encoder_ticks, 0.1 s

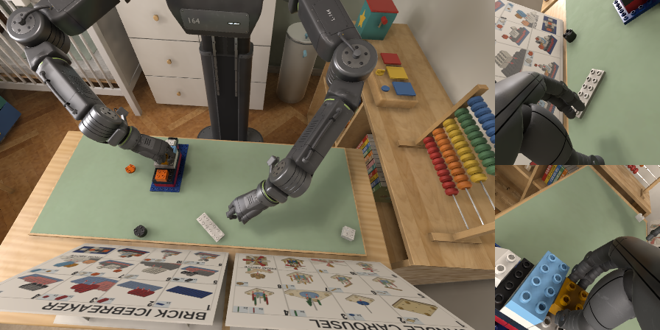R joints 61 52 -85 98 104 -52 -57, 433 -136 96, -5 0 -100, -1 100 0, 26, tips 13 18 104, 20 56 105, 6 57 105, -8 35 47, -18 35 43. L joints 74 31 -100 63 118 -42 -55, 589 131 87, 0 0 -100, -33 94 0, 50, tips 12 -7 104, 20 -70 105, 6 -71 105, -9 -34 55, -18 -32 50. Torso joints 742. Base. Camera 803 132 700, -51 0 -86, -5 100 3
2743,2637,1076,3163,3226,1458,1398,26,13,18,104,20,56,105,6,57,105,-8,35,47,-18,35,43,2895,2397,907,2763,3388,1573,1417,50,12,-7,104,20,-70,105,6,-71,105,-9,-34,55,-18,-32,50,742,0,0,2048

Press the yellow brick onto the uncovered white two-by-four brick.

2742,2636,1076,3159,3228,1458,1393,11,16,46,95,18,42,101,5,44,100,-8,35,47,-18,35,43,2895,2397,907,2763,3388,1573,1417,51,12,-7,104,20,-71,105,6,-71,105,-9,-34,55,-18,-33,50,742,0,0,2048
